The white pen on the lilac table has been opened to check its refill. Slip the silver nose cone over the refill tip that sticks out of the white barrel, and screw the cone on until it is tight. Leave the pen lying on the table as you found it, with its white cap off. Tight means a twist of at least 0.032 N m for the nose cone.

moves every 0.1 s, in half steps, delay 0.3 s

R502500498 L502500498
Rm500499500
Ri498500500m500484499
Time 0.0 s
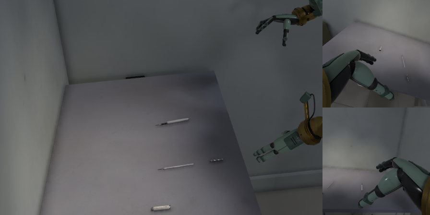C530 R583685685449563441414458530080t513490603i518589604m503590605e613630673 L562703549472559576580470553081t513510603i518411604m503411605e633656492

Ri496500500m500463488
Ri496500500m501453468
Ri497500500m502464463
Rm501484473
hold
Rm500498494
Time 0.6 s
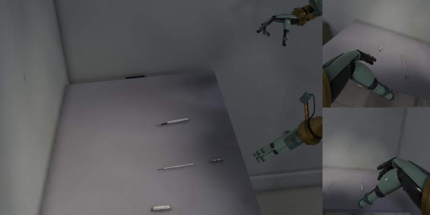C530 R583685685449563441414458530065t513490603i514589604m504545585e613630673 L562703549472559576580470553081t513510603i518411604m503411605e633656492

Rm500499496
Lm500501500
Li498500500m500516499
Li496500500m500537488
Li496500500m501547468
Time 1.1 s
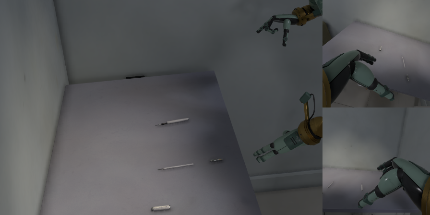C530 R583685685449563441414458530060t513489603i513589604m505536564e613630673 L562703549472559576580470553081t513510603i518411604m503411605e633656492

Li497500500m502536463
Lm501516473
Lm501504488
Lm500502494
Rt500501500 Lt500499500m500500496
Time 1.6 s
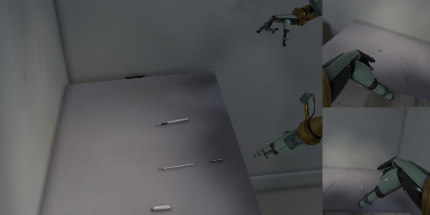C530 R583685685449563441414458530060t513489603i513589604m505536563e613630673 L562703549472559576580470553061t513510603i513411604m505462573e633656492

R496502497500502500500t500508501i500492501 L499500504497506504500t500492501i500508501m500500497
R485506495499508496500t500511498i500489497 L493500513490514508500t500489498i500511497
R477508491499512494500t500514492i500487491 L488502520485522511500t500486492i500513491
R471510490499512494500t500513487i500488487 L485502523483526511500t500487487i500512487
R468512489500514492500t500510489i500490490 L484502525483528513500t500490489i500510490
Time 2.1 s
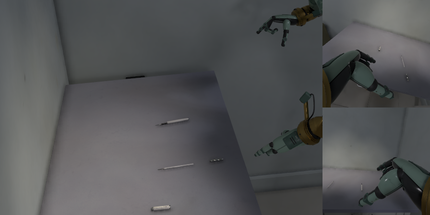C530 R582685684448563442415459532053t513494604i513584605m505536563e613630672 L562703550473560575582473551054t513506604i513416605m505463563e633656493

R466512489500516492500t500510493i500490495 L486500528483528515500t500490493i500510495
R466512489500518492500t501509497i501490498 L486500528483528515500t501491497i501510498
R464512488498518491500i501495500 L486502528483528513500i501505500
R464512488498516491500i501495500 L486502528483528513500i501505500
R464512488500516492500t500501500i500496500 L486500528483528515500t500499500i501504500
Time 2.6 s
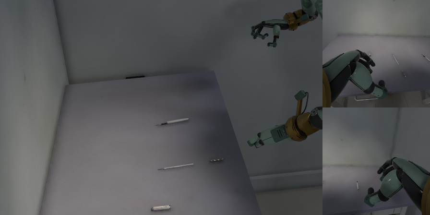C530 R572688682446566449417466544025t513513591i513565592m505536563e607628666 L557704557484570570595490531025t513487591i513435592m505463563e623650497

R464514488500516490500 L486500528483528515500i500504500
R466514489498518489500t500502500i500498500 L486502526481526512500t500498500i500502500
R466512489498518491500t500504500 L486502526481526512500t500496500
R464512486500516492500t500501500i500499500 L486500528483528513500t500499500i500502500
R464512486500516492500t500502499i501496499m501500498 L486502528483528515500t500497499i500504499m500500498
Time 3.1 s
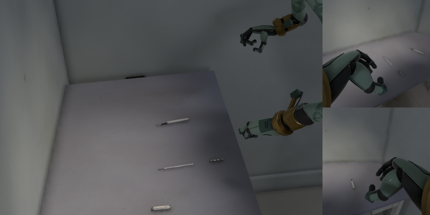C530 R561692679445571457422474557016t514518591i514557592m505536563e602627656 L553705565493580560600506504017t514482591i514443592m505463563e614646504

R464512488500516492500t500500499i500499500m500501499 L486502528483528515500t500499500i500501500m500500499
R464512488500518492500t500503499i500497499m500500498 L486502528483528513500t500498500i500499500
R464512488498518491500t500501500i499502500m500500501 L486500528483528513500m500500501
R464512488498516491500t500501501i500502500 L486500528483528515500
R464512488500516492500 L488502528483528515500i500499500
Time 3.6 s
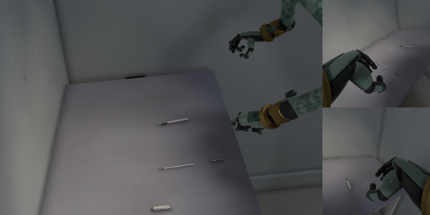C530 R550696676445575465431481569012t514521590i515555591m505536562e597628644 L548706572497589546596516476012t514479590i515445591m505463561e606642513

R464512488500516492500 L488502528483528513500
R464512488500516492500 L488502528483526513500
R464512488500518492500 L488502528483526515500
R464512488498518491500 L488502528483528515500
R464514488498516491500 L488502528483528513500
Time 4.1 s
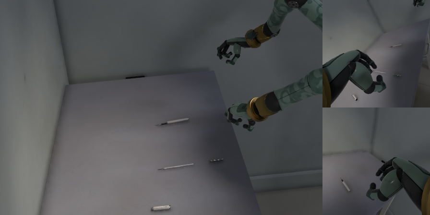C530 R539700673446580473441488580012t514522591i514557591m505536562e594631634 L544706580496595531583521448012t514478590i514443592m505463562e600640523

R464514488500516492500 L488502528483528513500
R464512488500516492500 L488502528483528513500
R464512486500516492500 L488502528483528515500
R464512486500516492500 L488504526483528515500
R466512489500516492500 L488502526483526513500
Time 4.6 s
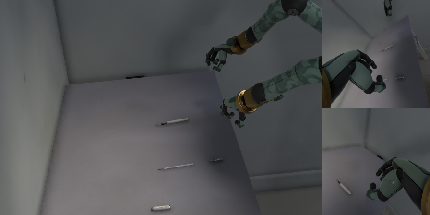C530 R528704670450584480455494589012t514522591i514557591m505536562e591635629 L539707588490598516563519424012t514478590i514443592m505463562e596640534

R470510489497514493500 L490502527481526512500
R473508490497512493500 L490504527483528515500
R475508491499512494500 L488502526485526513500
R477506491501510496500 L491502523485524511500
R481506492501508496500 L494502517487520512500
